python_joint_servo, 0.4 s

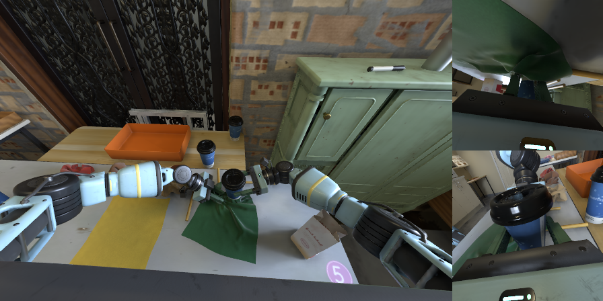R joints 69 23 -71 59 140 -64 -104, 499 -14 89, -20 95 -23, 98 20 1, 71. L joints 82 33 -96 84 110 -35 118, 479 45 30, 0 -70 -71, 100 -1 0, 27. Torso joints 460. Base. Head 3 45. Camera 161 4 629, 71 4 -71, 5 -100 0
right.servo_j([1.198, 0.403, -1.234, 1.033, 2.447, -1.120, -1.815])
right.gripper.move(0.071)
left.servo_j([1.431, 0.579, -1.679, 1.466, 1.918, -0.617, 2.060])
left.gripper.move(0.027)
torso.move(0.460)
base.move(0.000, 0.000, 0.000)
head.move(0.054, 0.786)

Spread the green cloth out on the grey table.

right.servo_j([1.197, 0.402, -1.240, 1.034, 2.441, -1.116, -1.813])
right.gripper.move(0.069)
